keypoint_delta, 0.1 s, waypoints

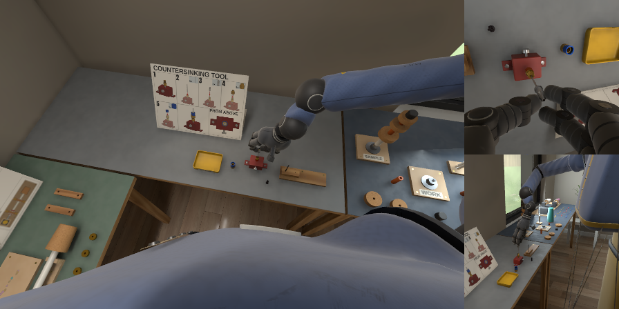R 110 761 425, -23 94 27, -92 -30 25, 0, tips 0 -12 177, 15 12 178, -15 7 177. Camera 915, 0 89 46, 100 0 0

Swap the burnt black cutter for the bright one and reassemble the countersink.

R499503500500499500500499500t500504498i500495498m500500500
